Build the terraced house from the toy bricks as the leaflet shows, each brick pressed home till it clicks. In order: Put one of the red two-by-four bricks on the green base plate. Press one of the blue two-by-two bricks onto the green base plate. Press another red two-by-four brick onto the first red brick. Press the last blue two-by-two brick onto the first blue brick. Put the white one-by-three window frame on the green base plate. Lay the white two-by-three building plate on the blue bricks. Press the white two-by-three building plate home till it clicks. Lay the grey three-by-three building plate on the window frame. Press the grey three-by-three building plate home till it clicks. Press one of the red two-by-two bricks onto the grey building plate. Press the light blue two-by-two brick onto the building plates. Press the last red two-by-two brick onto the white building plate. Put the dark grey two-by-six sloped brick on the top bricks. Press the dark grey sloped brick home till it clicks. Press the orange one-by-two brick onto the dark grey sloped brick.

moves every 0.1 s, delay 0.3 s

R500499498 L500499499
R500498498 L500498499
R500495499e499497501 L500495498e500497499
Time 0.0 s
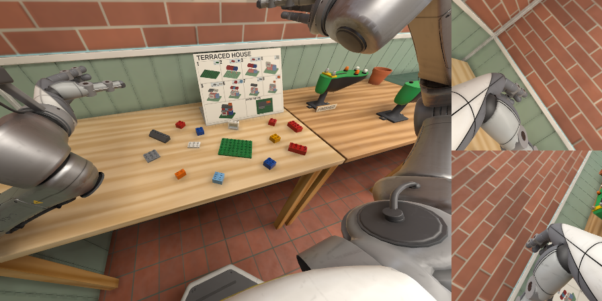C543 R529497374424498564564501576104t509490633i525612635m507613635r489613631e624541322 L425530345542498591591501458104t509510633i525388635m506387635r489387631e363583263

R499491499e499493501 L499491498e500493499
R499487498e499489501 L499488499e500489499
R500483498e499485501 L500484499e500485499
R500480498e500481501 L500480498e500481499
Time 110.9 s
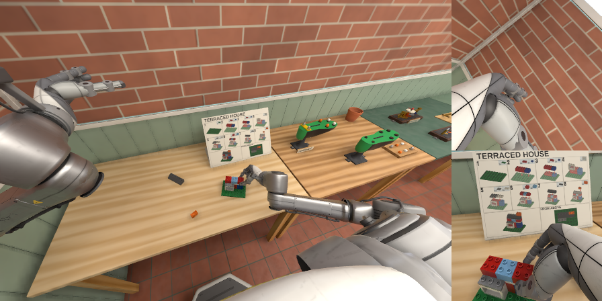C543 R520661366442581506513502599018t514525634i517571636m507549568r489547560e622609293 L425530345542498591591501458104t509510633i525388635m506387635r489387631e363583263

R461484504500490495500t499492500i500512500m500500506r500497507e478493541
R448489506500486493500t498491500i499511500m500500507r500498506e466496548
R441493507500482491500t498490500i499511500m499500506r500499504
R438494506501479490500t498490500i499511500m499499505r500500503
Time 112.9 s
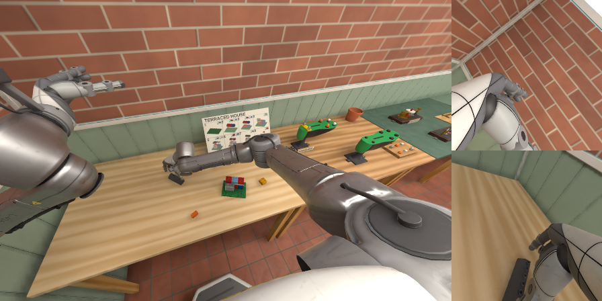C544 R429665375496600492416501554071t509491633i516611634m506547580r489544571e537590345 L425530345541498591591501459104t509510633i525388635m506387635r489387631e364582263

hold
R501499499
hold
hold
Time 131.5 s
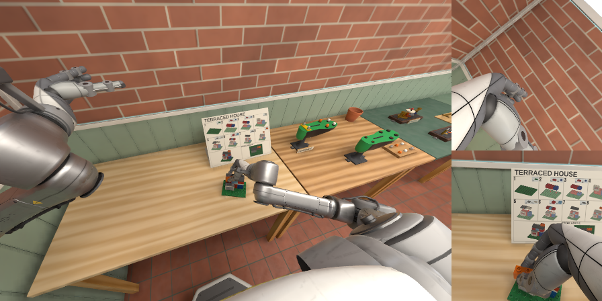C543 R507645359448586499504503600003t516536634i518560635m507549568r489547560e612617298 L425530345542498591591501458104t509510633i525388635m506387635r489387631e363583263

R518506511500505500500t505539481
R510507506t505539481
R503508501t505539480
R500505499t505539480
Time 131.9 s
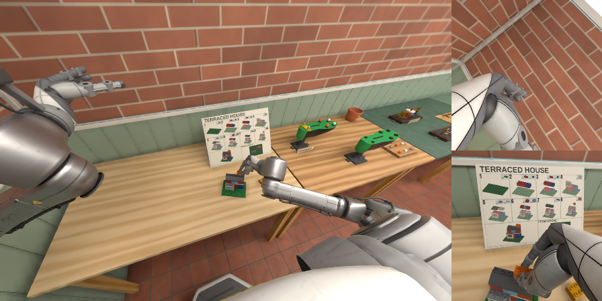C543 R520647368449586506518504598003t516536634i518560635m507549568r489547560e617613295 L425530345542498591591501458104t509510633i525388635m506387635r489387631e363583263

Rt505539481
Rt505539481
Rt505539481
Rt505539481
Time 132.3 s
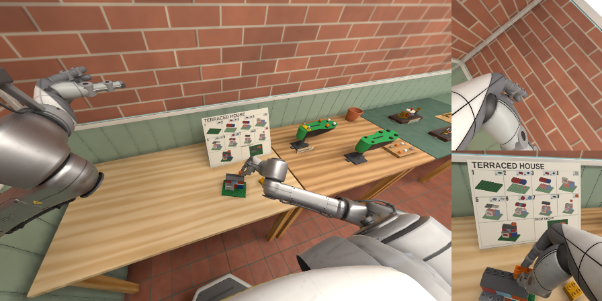C543 R522650369449586507519504598003t516536633i518560635m507549568r489547560e618614293 L425530345542498591591501458104t509510633i525388635m506387635r489387631e363583263

Rt505539481
Rt505539481
R499499498t505539481
Rt505539481
Rt505539481
Rt505539481
Rt505539481
R500500499501500500500t505539481
R500501498503500499500t505539481
R500501497503499499500t505539480
R500501498t505539480
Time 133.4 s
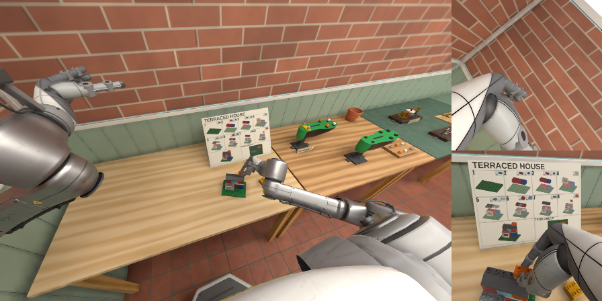C543 R521650369449586507519504598003t516536633i518560635m507549568r489547560e617614293 L425530345542498591591501458104t509510633i525388635m506387635r489387631e363583263

R500502499t505539481
R500502500t505539481
R500502500t505539481
R500503499t505539480
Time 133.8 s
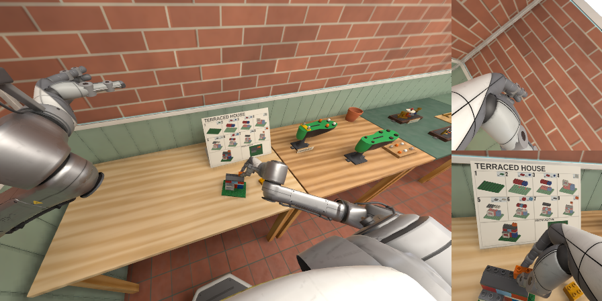C543 R521651368450586509518500598003t516536633i518560635m507549568r489547560e617615291 L425530345542498591591501458104t509510633i525388635m506387635r489387631e363583263

R500505499t505539480
R500506499t505539481
R500505499t505539481
Rt505539481
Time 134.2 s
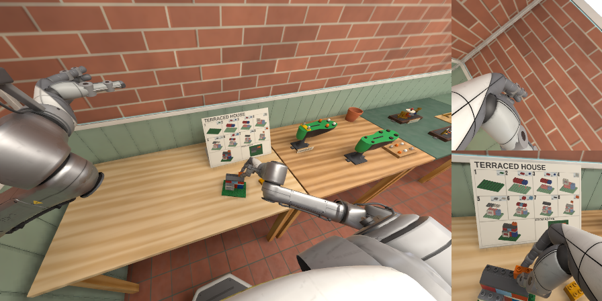C543 R521652369450586509518500598003t516536633i518560635m507549568r489547560e617616291 L425530345542498591591501458104t509510633i525388635m506387635r489387631e363583263

Rt505539481
Rt505539481
Rt505539481
R500503499t502521493i504478491
R500500499t500501500i500499500
R500499499t500499500i501500500
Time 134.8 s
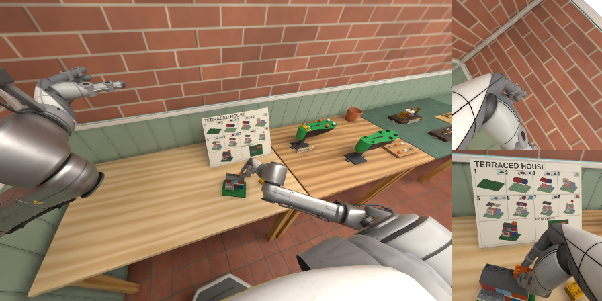C543 R521653369450586509518500598002t516536633i518560635m507549568r489547560e617616291 L425530346542498591591501458104t509510633i525388635m506387635r489387631e363583263

Ri501500500
R500497498t500500499i500500499
R500491498i500501499e502495505
R501483499500501500500t499497499i499505499m500500501e504492508
